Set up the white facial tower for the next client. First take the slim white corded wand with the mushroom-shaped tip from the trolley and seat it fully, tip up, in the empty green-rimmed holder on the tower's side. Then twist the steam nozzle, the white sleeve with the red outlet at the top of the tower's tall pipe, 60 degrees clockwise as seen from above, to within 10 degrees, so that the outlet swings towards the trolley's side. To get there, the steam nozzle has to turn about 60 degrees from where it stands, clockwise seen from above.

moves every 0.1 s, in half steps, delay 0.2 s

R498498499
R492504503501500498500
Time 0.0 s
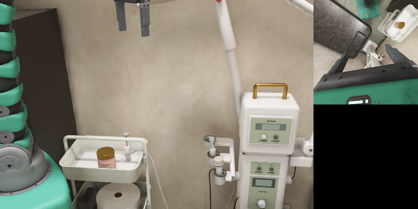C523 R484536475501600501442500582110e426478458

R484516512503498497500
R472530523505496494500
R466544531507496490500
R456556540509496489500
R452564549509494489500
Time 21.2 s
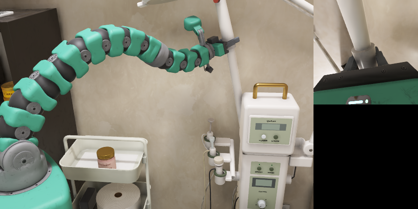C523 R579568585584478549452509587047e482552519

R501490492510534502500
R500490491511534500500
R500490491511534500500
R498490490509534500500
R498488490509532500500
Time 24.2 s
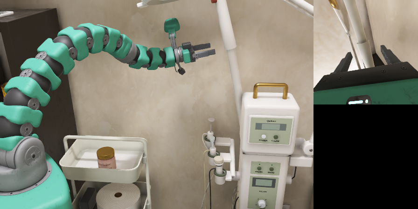C523 R556578584599486506493494600085e457554543

hold
hold
hold
hold
hold
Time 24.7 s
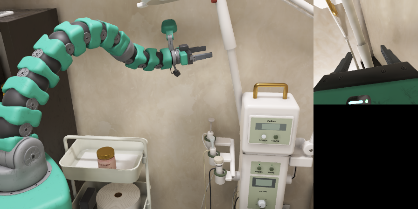C523 R553580584599491513487494599085e456550538

hold
R498498499
hold
hold
hold
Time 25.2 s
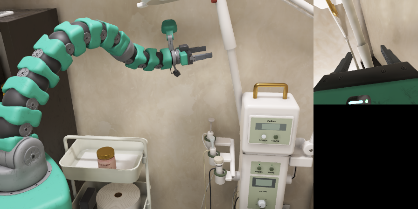C523 R553580583599491513487494599085e456550538

hold
hold
hold
hold
hold
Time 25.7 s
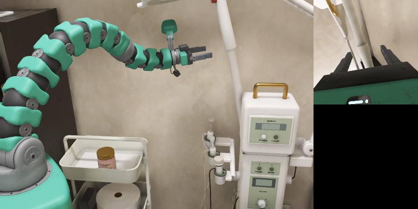C523 R553580583599491513487494599085e456550538

done
